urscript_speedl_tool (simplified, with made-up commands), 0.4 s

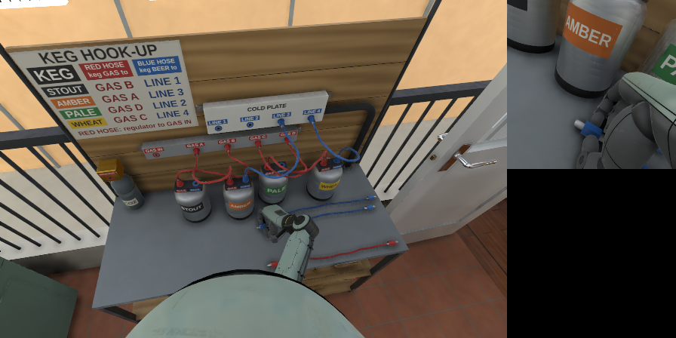R 41 955 457, -30 95 -3, -38 -10 92, 5, tips 23 38 127, 24 72 129, 8 52 86, -14 48 76. Base. Camera 953, 0 78 63, 100 0 0

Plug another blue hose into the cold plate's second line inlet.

speedl(in_tool([0.000, 0.000, 0.005, 0.00, 0.00, 0.00]), a=5)
rq_move(255)
set_thumb([0.000, -0.002, 0.004])
set_index([0.000, -0.001, 0.004])
set_middle([0.000, 0.001, -0.012])
set_ring([0.000, 0.002, -0.011])
set_base([0.000, 0.000, 0.000])
